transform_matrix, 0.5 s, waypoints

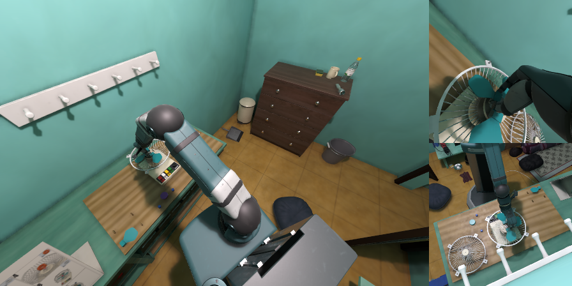R 671 211 951, 1 -5 -100, 93 37 -1, 11, tips 15 27 124, 15 62 125, 7 44 63. Base. Camera 5 132 1666, 54 -35 -77, -54 -84 0
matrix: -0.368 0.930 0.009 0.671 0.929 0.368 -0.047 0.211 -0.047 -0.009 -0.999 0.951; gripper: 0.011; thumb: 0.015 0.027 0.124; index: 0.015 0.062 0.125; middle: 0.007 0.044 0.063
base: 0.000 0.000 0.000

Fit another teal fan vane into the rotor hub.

matrix: -0.370 0.929 0.009 0.671 0.928 0.370 -0.045 0.211 -0.045 -0.008 -0.999 0.946; gripper: 0.000; thumb: 0.017 0.047 0.118; index: 0.018 0.043 0.119
